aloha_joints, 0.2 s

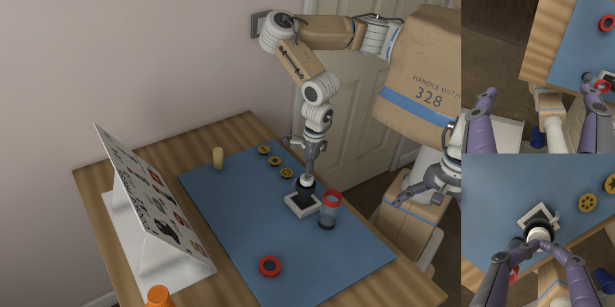R joints 105 40 -122 125 -65 -3 -38, 308 -277 157, 1 0 -100, -87 -49 -1, 0, tips 0 -4 145, 0 8 145. L joints 127 -5 -125 75 -62 45 -100, 426 79 328, 0 0 -100, 0 -100 0, 126, tips 0 75 146, 0 -74 147. Torso joints 742. Base. Camera 1100 98 978, -57 -50 -65, -64 76 -2
[2.215, -0.094, -2.175, 1.315, -1.082, 0.780, -1.738, 1.00, 0.000, 0.075, 0.146, 0.000, -0.074, 0.147, 1.831, 0.703, -2.129, 2.177, -1.140, -0.061, -0.672, 0.00, 0.000, -0.004, 0.145, 0.000, 0.008, 0.145, 0.742, 0.000, 0.000, 0.000]

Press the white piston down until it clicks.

[2.214, -0.100, -2.180, 1.304, -1.082, 0.787, -1.743, 1.00, 0.000, 0.075, 0.146, 0.000, -0.074, 0.147, 1.798, 0.696, -2.140, 2.158, -1.124, -0.085, -0.685, 0.00, 0.000, 0.026, 0.124, 0.000, -0.035, 0.112, 0.742, 0.000, 0.000, 0.000]
